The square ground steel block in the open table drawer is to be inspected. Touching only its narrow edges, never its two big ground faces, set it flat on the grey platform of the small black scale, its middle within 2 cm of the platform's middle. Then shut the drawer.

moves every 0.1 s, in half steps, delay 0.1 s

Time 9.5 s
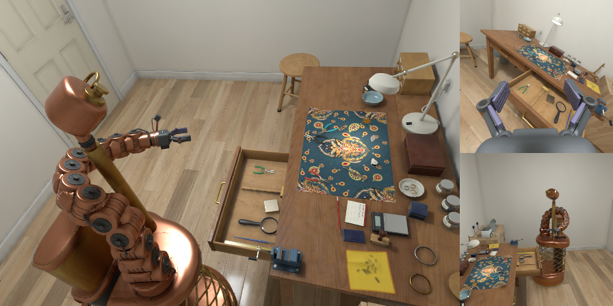C547 R424711478594520527533463413096e340671413

hold
R496490501502500500500
R491476504504498501500
R481452507509496502500
R471426509515496502500
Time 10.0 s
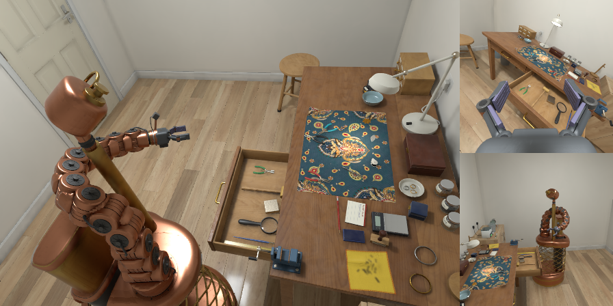C547 R422707479594519528534465413096e340670412

R462400512521494503500
R455380511525492502500
R450370504528490503500
R445370503528490503500
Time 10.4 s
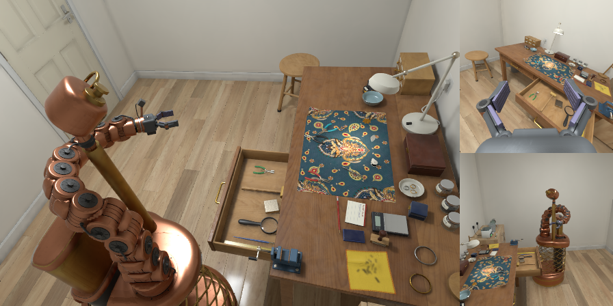C547 R414685481592517536539480410096e339659405

R443368496528490505500
R442370490528488505500
R440372484528488505500
R439374480529488507500
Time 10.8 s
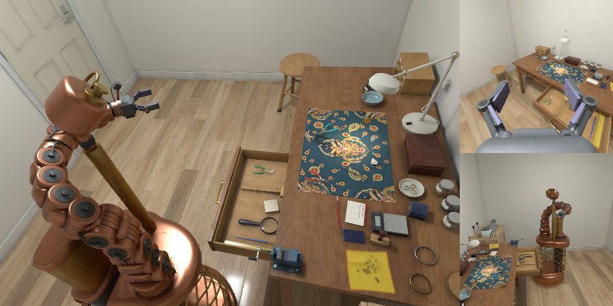C547 R401657480588513546547500411096e339647393

R436374473529486509500
R438380466530484511500
R437380462530482513500
R437380456531482515500
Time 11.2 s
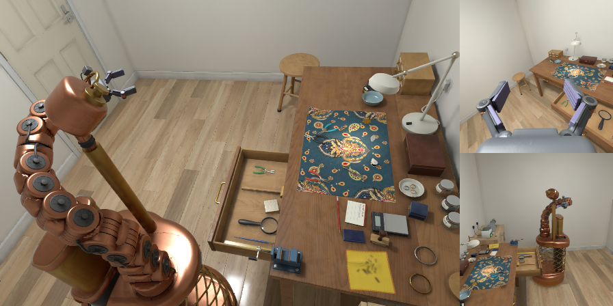C547 R388631474581510558555523419096e338638381

R438380449531482517500
R443384446532480519500
R453384442532478523500
R461386435533476527497e532456436
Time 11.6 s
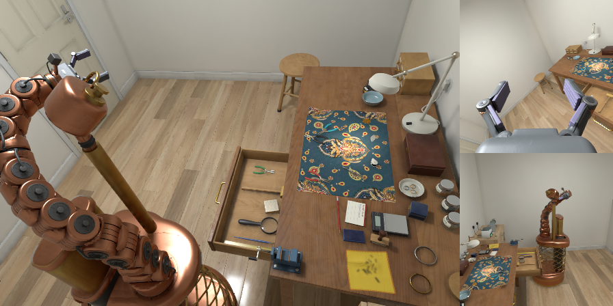C547 R375606463571506570560547435096e340629368

R474386430535476533500e544454436
R494388425534476537500e551456440
R521394427533478543500
R551408430533480550500
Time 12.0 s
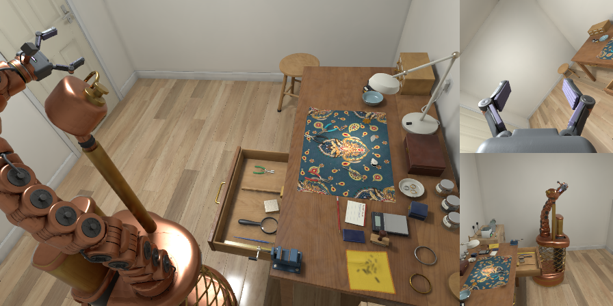C547 R371582448556504583553575460093e349620355

R581428443530484552500
R606454455525490551500
R621482472519498551500
R629504480514502548497
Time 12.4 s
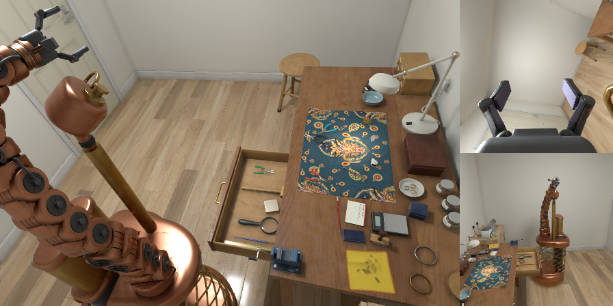C547 R390569436545506589522596482093e365612345

R632526492506506542500
R630546499501510539500
R621564507498514533500
R618576510493516531500e560504502
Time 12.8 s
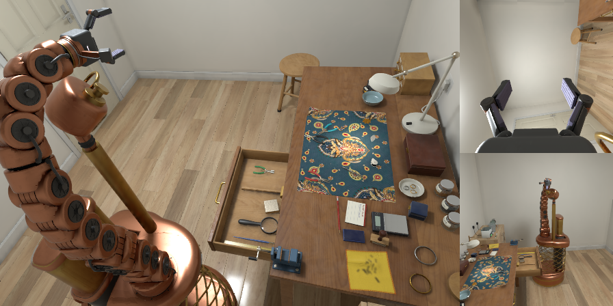C547 R417575435546517587491599486090e382610342

R610590512490516527500e558506508
R603600516487516522500e547510513
R594604514484518518500e537510518
R590612515481518515500
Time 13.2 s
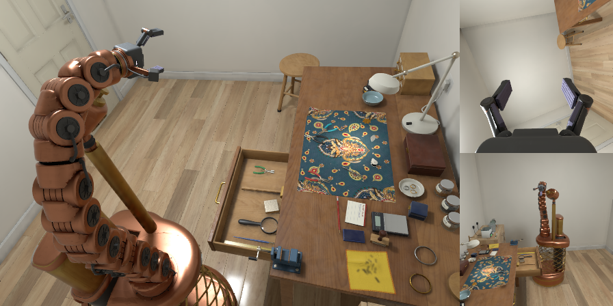C547 R441594437550532581471594481090e394612342

R581616513478518512500
R576622508475518508500
R570624507472516505500
R567628506471516501500
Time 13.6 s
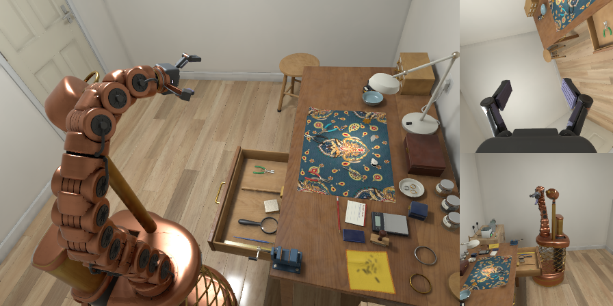C547 R458619440556547568460587472090e400614347

R563630505470514497500
R560632500468514496500e514520548
R557632498465512492500e514520554
R553632499462508489497
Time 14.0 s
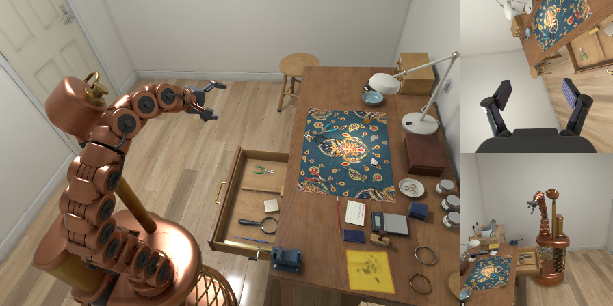C547 R471647441563559551458581458090e404618355

R552630495459506485500
R550632494458504482500
R549630496458500480500
R549632496456496480500
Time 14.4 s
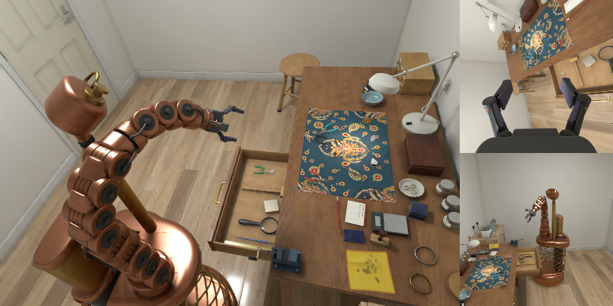C547 R482675440572563530466570437087e404624370

R536598495466496486500e507536570
R516544498484498494500e515518527
R501508498496498499500e517504496
R500502500498498499500e518500489
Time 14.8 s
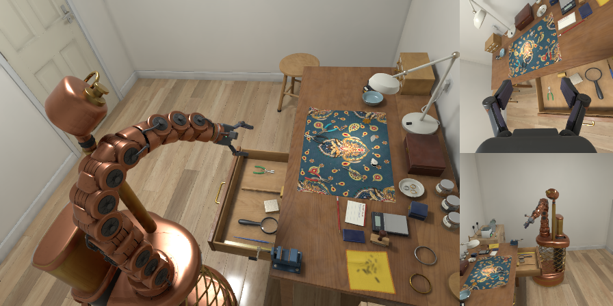C547 R488692440577561519472559424087e405631384

R515544501484496494500e511518528
R532598502466490488500e501546580
R540630502457484484500e494570609
R535630500457482486500e493582611
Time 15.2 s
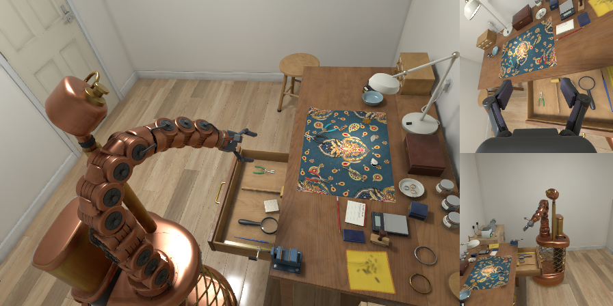C547 R493705440579559513480547414087e408635390

R522590497471486491500e497560573
R508538498487494497500e508522523
Re515496492
R500500502e516494488
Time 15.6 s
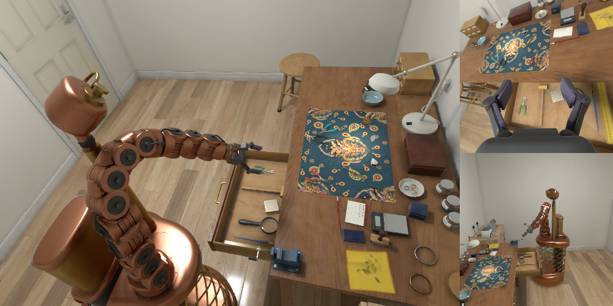C547 R496721440582557509489531406087e407647406

R506538500489494499500e507522521
R515590501474484494500e503564563
R518626500466480494500e512590580
R515638492465480498500e530592571
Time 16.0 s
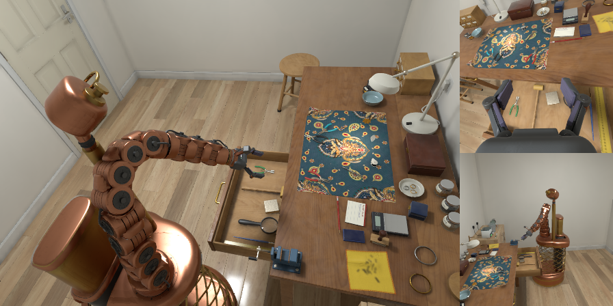C547 R499733440583556509497520402087e409652411

R509636494471482501500e532592562
R503632497480486501500e529596559
R502628500488490501500e539592550
R500622498
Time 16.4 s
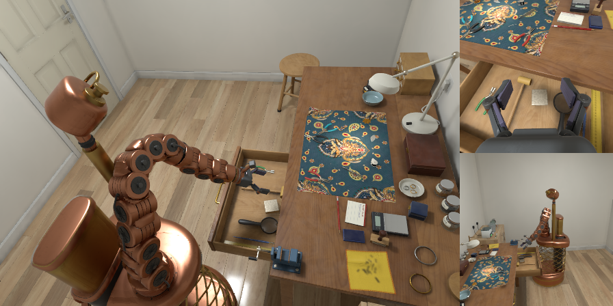C547 R501762439582557507508501400087e416673426

R498614499
R498600499
R500576498
R500550498
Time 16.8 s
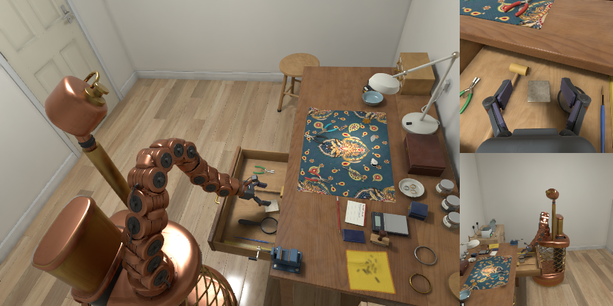C547 R501785439582557507509500400087e425691434

R500526498
hold
hold
R500498500
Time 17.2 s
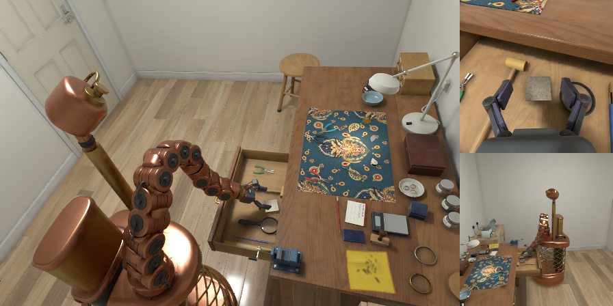C547 R501790439582557508509500400087e428697436

R500500500
R500502500500500500487
R500506498
R501514498500502500500
R501526498
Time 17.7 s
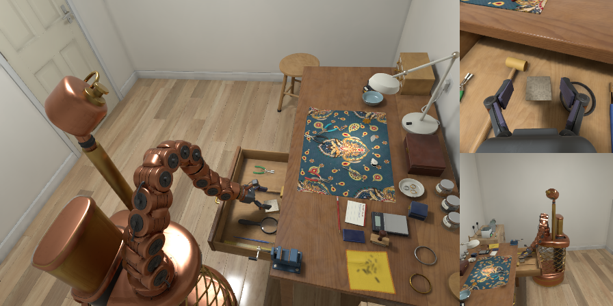C547 R500791439582557508509500400082e428698436

R501534496500504500500
R501536496
R501538498500502500500
R500538498
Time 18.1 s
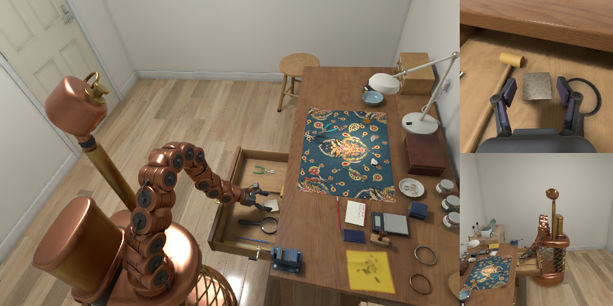C547 R501797438582557506507500400074e431704438

R500532500
R500520500
R500512500
hold
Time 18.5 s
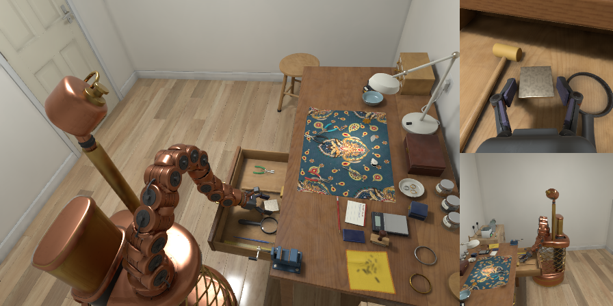C547 R501804438582557505506500400074e432710440

hold
R500500500500500500474
hold
hold
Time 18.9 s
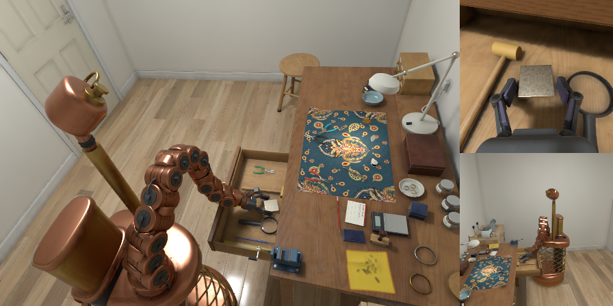C547 R501805438582557505507500400074e433711440

R500500498
hold
hold
hold
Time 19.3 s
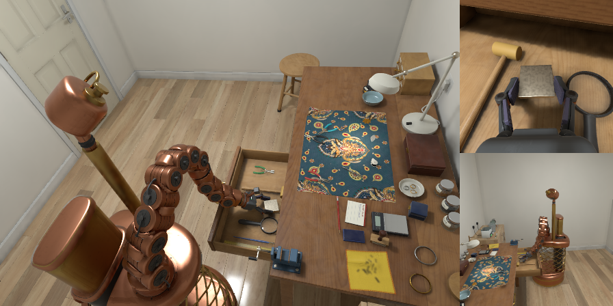C547 R501805438582557505507500400064e432711440

hold
hold
hold
R500490500
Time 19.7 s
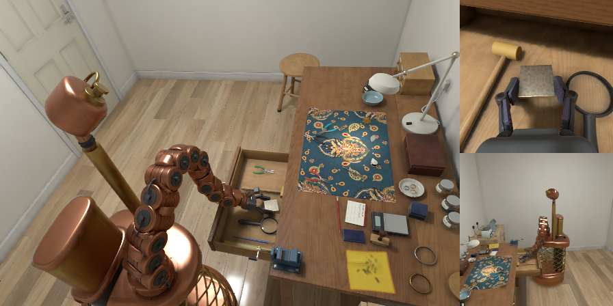C547 R501805438582557505507500400064e432711440

R498478500
R498454500
R496434501
R493408504
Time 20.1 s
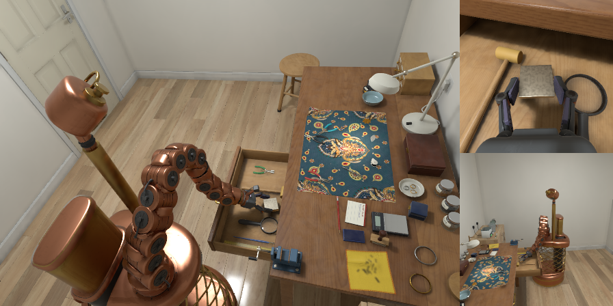C547 R501801438581558505507500400064e431707439

R493392504e469404468
R498382500
R505386495
R526394487500504498500
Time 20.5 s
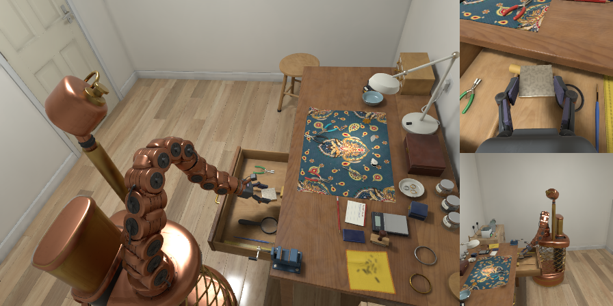C547 R499777438581558505507500400064e424688433

R547408480500506498500e509438461
R573428470501506498500
R591444461501506498500
R606464453500508498500
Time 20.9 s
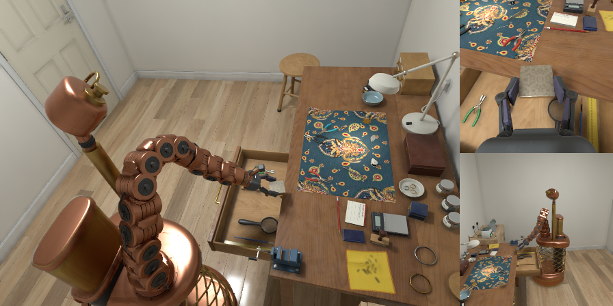C547 R511759433581558502503500400064e425674424

R609476450500508498500e593494460
R612486452501508498500e601502458
R613490449501508498500e600508456
R611492450501506498500e596512454
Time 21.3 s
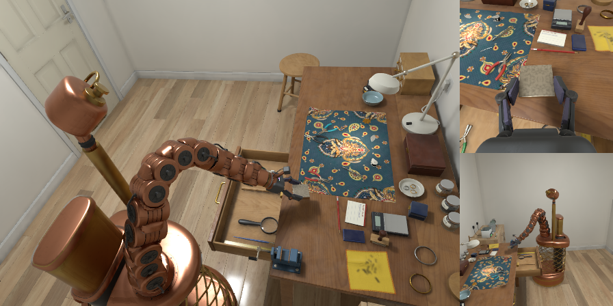C547 R535756423581558497496500400064e445672415

R607492451501506498500e593514450
R606492453500508498500e591516451
R606490453500508498500e586518450
R608492455501506496500e583528453
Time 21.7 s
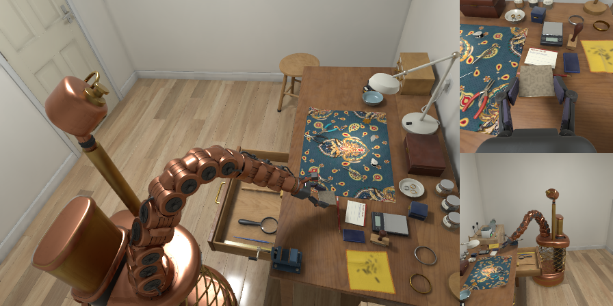C547 R559755412581559492490500400064e466675404

R608494453501506496500
R608496453500508498500
R606496453500508498500
R595498458501506496500
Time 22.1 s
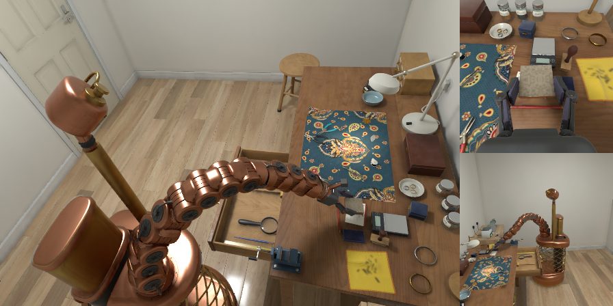C547 R582755402580559487485500401064e484682394

R582498465501504496500
R558498475499502496500
R536496487
R517496496
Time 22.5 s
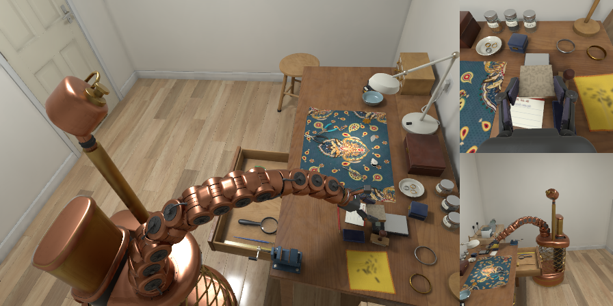C547 R598755394580558485482500402064e494691390

hold
hold
hold
R498496500
R500496500
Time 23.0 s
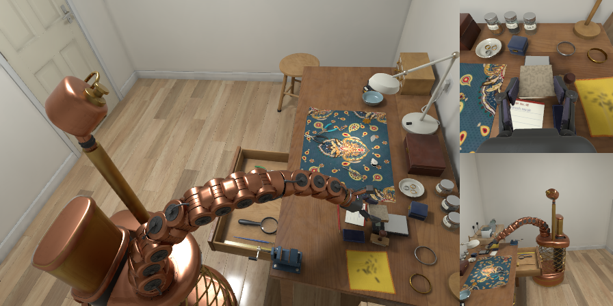C547 R599756394580558485482500402064e496693390

R510500498500502498500
R522506497
R542512494500504498500
R555516490500506498500
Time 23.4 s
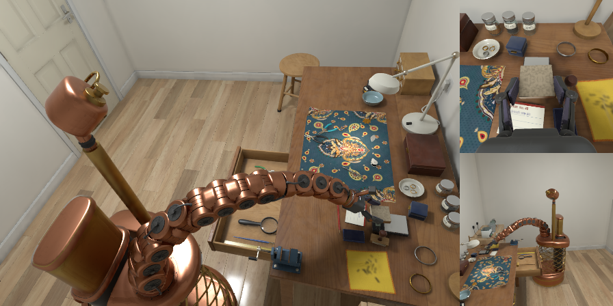C547 R602757393580557484481500402064e497696390

R556524492500506498500
R551522491500506498500
R542524496
R530530497501502498500
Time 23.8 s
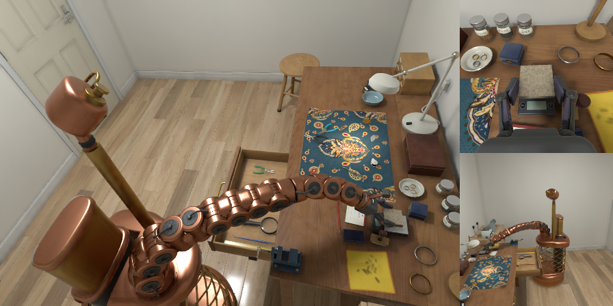C547 R613763391579558480476499403064e505710391

R520528497
R510526498
R505514497
R502510500
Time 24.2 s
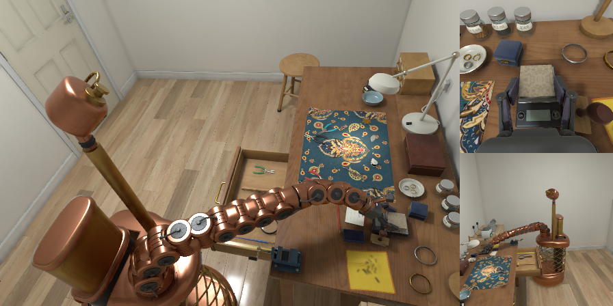C547 R617769391579557480475500403064e509723390

R500504500
hold
hold
R500504500500500500512
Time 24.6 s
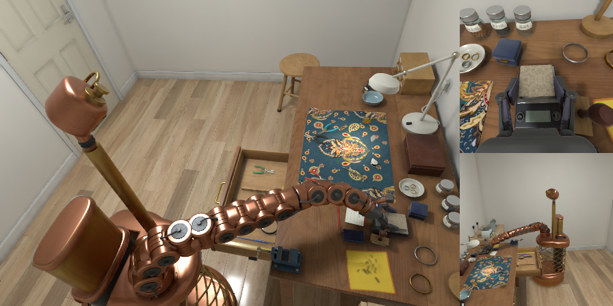C547 R617769391580557480476500403064e509725390

R500500500
R500490500
R498478500
R492466502
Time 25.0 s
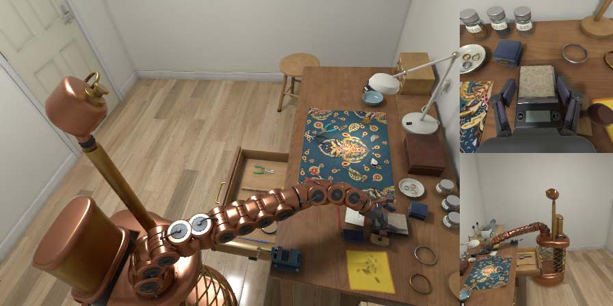C547 R617768391580557480476500403076e509725390

R486456503
R473454507
R459462510
R449468517500500502497
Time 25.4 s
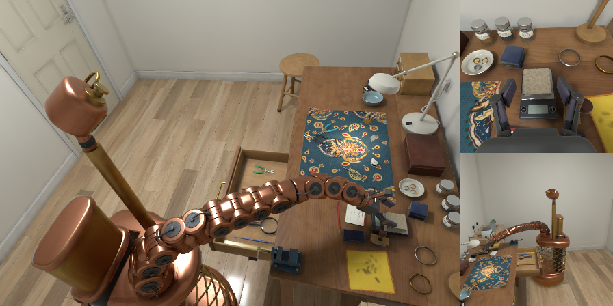C547 R613760392580557480476500403076e507713391

R437476522
R427484522501502504500
R418492527501502506497
R405494532502502508500
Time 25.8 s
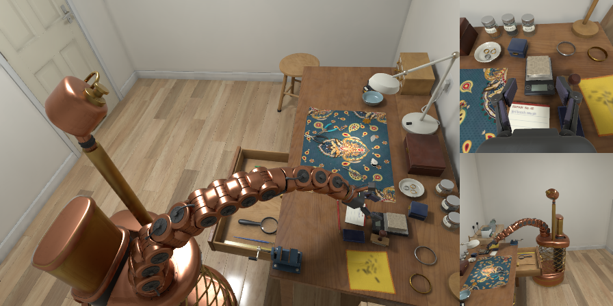C547 R599755397579558480476500403072e498696394

R390498540503500512495
R381506544504500516500
R378512549502502518493
R375516552502502518500e437456528
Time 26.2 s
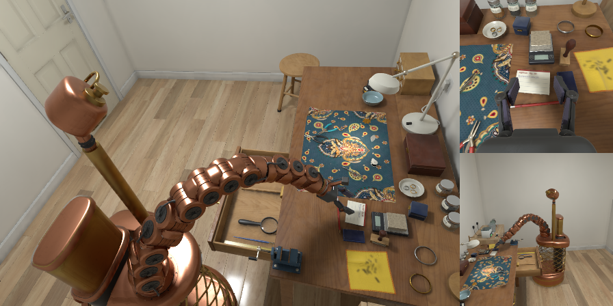C547 R575756406575564482476501403064e484683399

R375518552502502518492
R376518556504502517500
R377520553504502517492
R377516553504502517500
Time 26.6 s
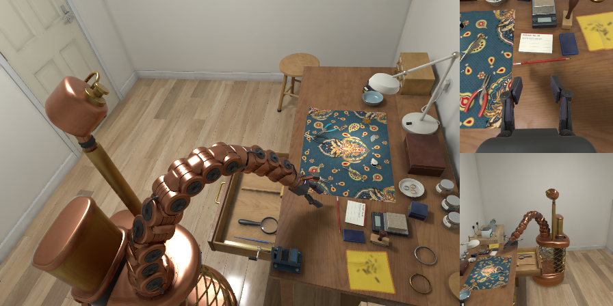C547 R549759417568572483475501403053e469674406

R377516553502500518493
R380518555502500518500
R377520553502502518493
R377516553504502517500
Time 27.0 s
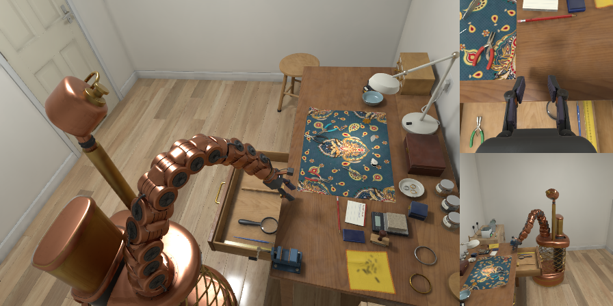C547 R522763428559579485476500403043e454669413

R377516553504502517492
R377518553502502518500
R375520554502500518492e454492522
R375518554504500517500
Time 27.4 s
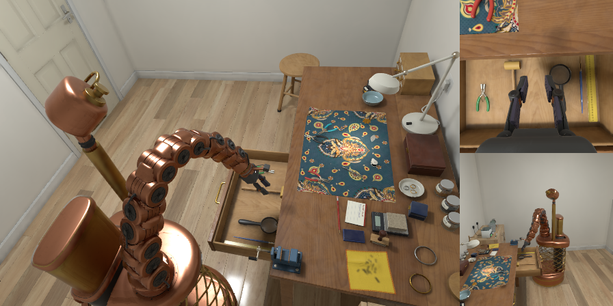C547 R496767439550586487475500403031e440666419

R377516553504500517493
R378516555504502517500
R378516555504502517494
R378518555504500516500
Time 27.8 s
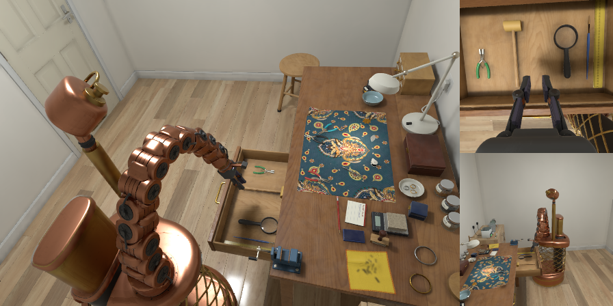C547 R469770450540591490475500403021e429664425

R379522553504500516496
R384536549503500514500
R395550543502500510500
R413568532501500506500
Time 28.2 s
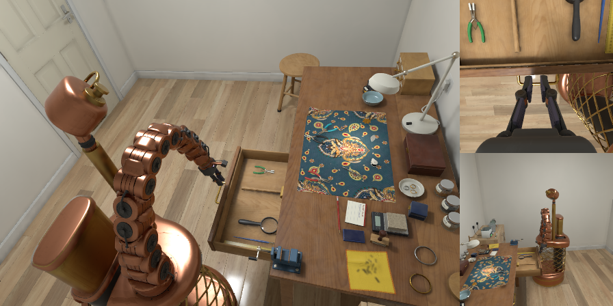C547 R444777460532594492475500403015e416666432

R434582523
R462584514
R487574507
R514558499
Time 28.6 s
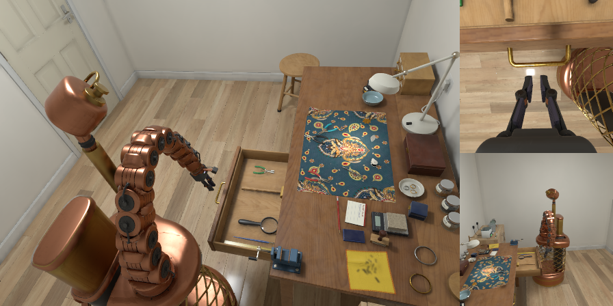C547 R433793464531595492475500403015e406678443

R535538491
R555518488
R572506484500500500500
R593502475499500496500
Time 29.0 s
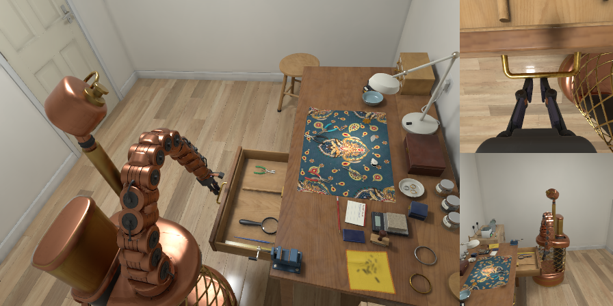C547 R440800463530595492475500403014e411685446

R606502472499502494500
R612502470498502492500
R616502469498502492500
R616502469498500492500
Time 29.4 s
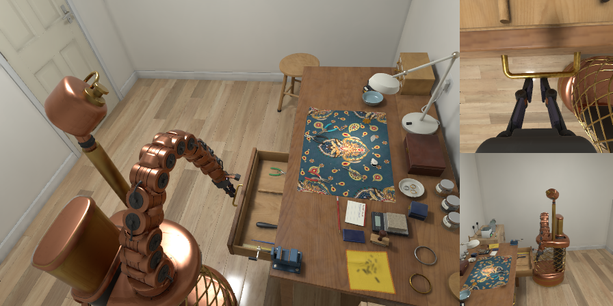C547 R461800457533594491475500403014e425686442

R616500469498500492500
R614500470
R614500470499502494500
R612500470
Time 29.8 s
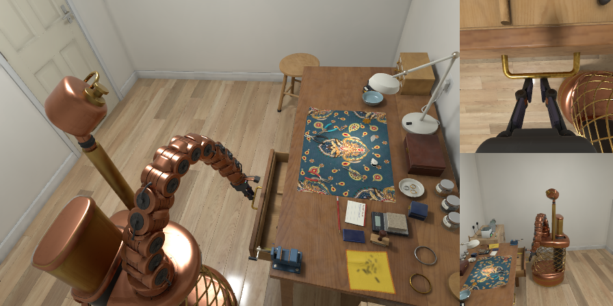C547 R484800451536593490475500403015e442688436

R608498471
R597498474
R583498477
R562498483
